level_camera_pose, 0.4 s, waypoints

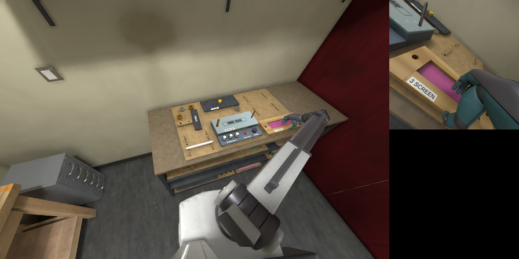R 709 776 628, 1 100 -2, -29 2 96, 52, tips 15 14 122, 21 81 123, 4 81 123, -12 82 120, -27 83 106. Base. Camera 1658, 0 80 60, 100 0 0
R677694407501600498471502596052t500500500i500500500m500500500r500500500l500500500 B500500500

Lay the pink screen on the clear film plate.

R677699405500600499471501596052r500501500
